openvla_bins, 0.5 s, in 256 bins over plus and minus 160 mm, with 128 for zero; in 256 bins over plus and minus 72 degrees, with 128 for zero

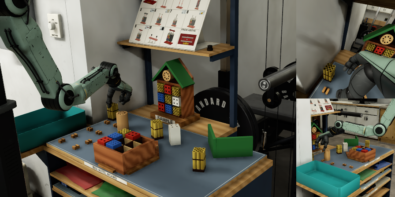R -157 20 1968, -24 80 55, 69 -26 67, 61, tips 20 16 149, 31 96 150, 8 96 150, -13 49 80. Base. Camera 1473, -6 -95 -32

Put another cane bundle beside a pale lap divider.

110 116 194 135 126 135 135 128 128 128 128 128 128 128 128 128 128 128 128 128 128 128
